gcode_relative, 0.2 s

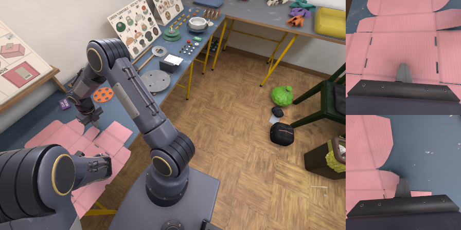R 537 -253 29, 2 13 -99, -15 -98 -13, 0. L 400 -61 18, 56 7 -83, -14 -97 -18, 0. Base. Head -66 57. Camera -1 -66 730, 22 -50 -84, -91 -41 0

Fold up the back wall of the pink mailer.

T1 G91 G1 X0.5 Y7.8 Z12.5 A10.5 B-1.6 C0.2 S0.5
